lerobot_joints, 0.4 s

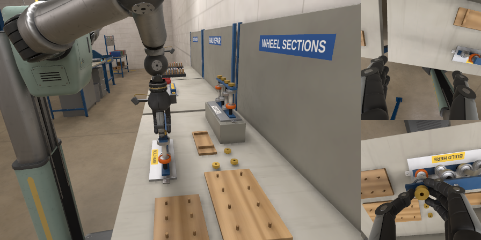R joints 109 40 -116 133 -70 0 99, 383 -173 175, 1 0 -100, 15 99 0, 24, tips 0 -20 144, 23 15 146, 0 22 147, -23 14 145. L joints 147 57 -140 125 -75 23 -121, 425 331 302, 1 0 -100, 0 -100 0, 126, tips 0 76 145, 23 -74 147, 0 -74 147, -23 -74 147. Torso joints 848. Base. Camera 332 -915 488, 15 93 -35, 98 -17 -5
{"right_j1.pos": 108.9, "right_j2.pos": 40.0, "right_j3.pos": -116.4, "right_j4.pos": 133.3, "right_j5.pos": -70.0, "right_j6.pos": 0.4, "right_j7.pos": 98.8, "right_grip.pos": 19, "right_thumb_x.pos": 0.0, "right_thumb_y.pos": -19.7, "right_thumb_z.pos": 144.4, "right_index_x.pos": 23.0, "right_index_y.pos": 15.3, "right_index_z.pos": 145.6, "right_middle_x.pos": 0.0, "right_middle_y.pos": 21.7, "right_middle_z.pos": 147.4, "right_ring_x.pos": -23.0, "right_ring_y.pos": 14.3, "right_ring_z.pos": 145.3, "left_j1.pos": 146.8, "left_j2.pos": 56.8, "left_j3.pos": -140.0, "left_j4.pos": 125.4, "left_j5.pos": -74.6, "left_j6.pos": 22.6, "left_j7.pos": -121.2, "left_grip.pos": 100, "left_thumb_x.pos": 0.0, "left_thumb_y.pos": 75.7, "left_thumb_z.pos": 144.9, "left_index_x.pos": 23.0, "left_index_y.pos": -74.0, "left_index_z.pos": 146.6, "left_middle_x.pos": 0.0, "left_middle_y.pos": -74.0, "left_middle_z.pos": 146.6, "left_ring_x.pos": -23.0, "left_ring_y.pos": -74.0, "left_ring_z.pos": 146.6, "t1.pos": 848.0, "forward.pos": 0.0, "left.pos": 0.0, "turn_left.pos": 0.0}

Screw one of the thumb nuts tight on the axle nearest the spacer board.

{"right_j1.pos": 107.0, "right_j2.pos": 40.2, "right_j3.pos": -113.7, "right_j4.pos": 133.2, "right_j5.pos": -72.6, "right_j6.pos": 0.2, "right_j7.pos": 151.3, "right_grip.pos": 7, "right_thumb_x.pos": 0.0, "right_thumb_y.pos": -8.2, "right_thumb_z.pos": 140.5, "right_index_x.pos": 23.0, "right_index_y.pos": 12.0, "right_index_z.pos": 144.7, "right_middle_x.pos": 0.0, "right_middle_y.pos": 8.6, "right_middle_z.pos": 143.4, "right_ring_x.pos": -23.0, "right_ring_y.pos": 11.1, "right_ring_z.pos": 144.5, "left_j1.pos": 146.9, "left_j2.pos": 56.7, "left_j3.pos": -140.0, "left_j4.pos": 125.3, "left_j5.pos": -74.7, "left_j6.pos": 22.8, "left_j7.pos": -121.2, "left_grip.pos": 100, "left_thumb_x.pos": 0.0, "left_thumb_y.pos": 75.7, "left_thumb_z.pos": 144.9, "left_index_x.pos": 23.0, "left_index_y.pos": -74.0, "left_index_z.pos": 146.6, "left_middle_x.pos": 0.0, "left_middle_y.pos": -74.0, "left_middle_z.pos": 146.6, "left_ring_x.pos": -23.0, "left_ring_y.pos": -74.0, "left_ring_z.pos": 146.6, "t1.pos": 846.5, "forward.pos": 0.0, "left.pos": 0.1, "turn_left.pos": 0.0}
